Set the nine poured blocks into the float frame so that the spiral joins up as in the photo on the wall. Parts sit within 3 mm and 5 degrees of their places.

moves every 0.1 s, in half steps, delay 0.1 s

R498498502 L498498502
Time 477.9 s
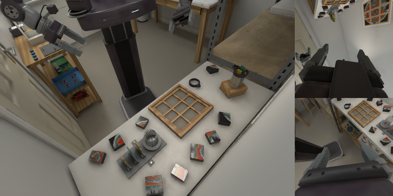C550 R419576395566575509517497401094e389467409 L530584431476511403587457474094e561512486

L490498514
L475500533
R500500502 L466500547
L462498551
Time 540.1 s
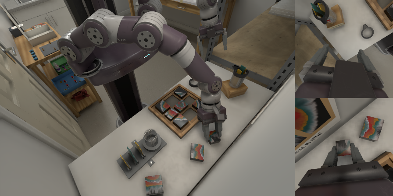C550 R550647315511588454402500478041e495549357 L569610410525594478407530520094e518497433

R493438526504470500500
R487448544506444500500
R484460559506426500500
R482472567504420502500
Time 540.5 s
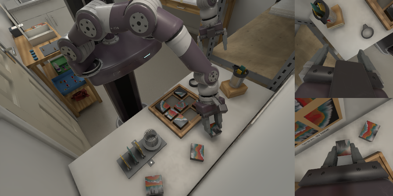C550 R549636320520589459409501458041e491536358 L569610411525594478407530520094e518497433

R480484571502416502500
R478492571500416502500
R476496569498416502500
R474500571498416502500
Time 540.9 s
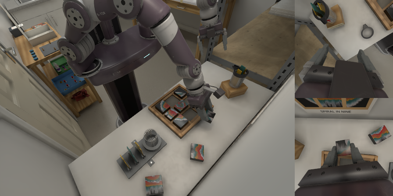C550 R546632334539589477447501415041e484525359 L569610411525594478407530520094e518497433

R474502573498414502500
R474502573498416502500
R470504573500416500500
R468508575502418500500
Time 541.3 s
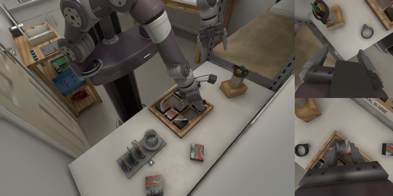C550 R541632348544590501505498400041e482521359 L569610410525594478407530520094e518497433

R470514569504424498500
R472522561504434498500
R479530543504456498500
R487532524504474500500
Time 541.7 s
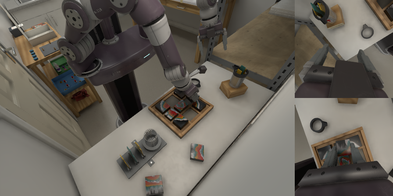C550 R536635362539589525555499417041e483522358 L569610411525594478407530520094e518497433

R492520510
hold
hold
hold
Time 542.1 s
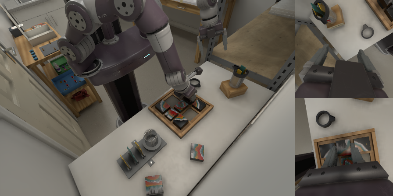C550 R535639366535588531565501424041e485526357 L569610410525594478407530520094e518497433

R500502498500498498500
R502506496
R500512498
R498512500
